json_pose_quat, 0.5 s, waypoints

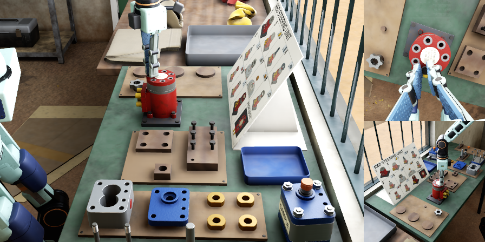R 461 61 969, 0 0 -100, 31 -95 0, 12. Base. Camera 314 -1095 1527, 16 83 -53, 98 -21 -2
{"arm": {"position": [0.461, 0.061, 0.969], "rotation": [0.001, -0.988, -0.157, 0.002], "gripper": 0.012}, "base": [0.000, 0.000, 0.000]}

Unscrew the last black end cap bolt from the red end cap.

{"arm": {"position": [0.458, 0.064, 0.969], "rotation": [0.001, -0.838, -0.546, 0.002], "gripper": 0.007}}
